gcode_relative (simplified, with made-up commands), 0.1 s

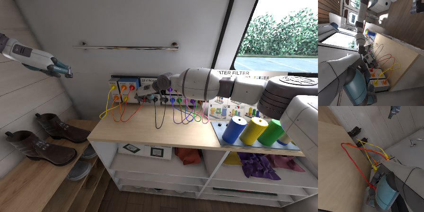R 893 106 49, 43 14 -89, 9 98 20, 0, tips 24 43 132, 27 71 134, 8 54 89. L 746 437 281, 65 -5 -76, 8 100 0, 13, tips 24 -35 133, 26 -82 135, 9 -54 93. Base. Head 0 35. Camera 264 0 454, 81 0 -58, 0 -100 0

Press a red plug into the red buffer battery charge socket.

T1 G91 G1 X-0.7 Y0.0 Z-0.6
T1 M100 (thumb) 0.1 1.7 0.3
T1 M100 (index) 1.0 -1.4 -0.6
T1 M100 (middle) 0.0 -0.5 -1.4
T2 G91 G1 X0.0 Y0.0 Z0.0 A0.0 B0.0 C0.0 S13.3
